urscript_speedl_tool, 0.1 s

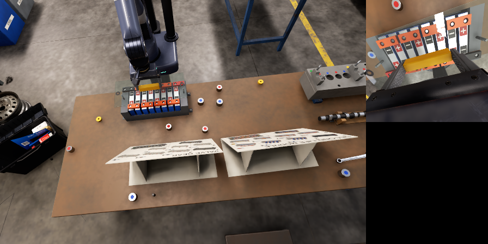R -210 709 546, -1 100 -1, -99 -1 -12, 100. Base. Camera 1756, -6 90 44, 100 7 0

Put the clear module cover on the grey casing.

speedl(in_tool([-0.020, -0.016, 0.058, 0.00, -0.03, 0.12]), a=5)
rq_move(47)
set_base([0.000, 0.000, 0.00])
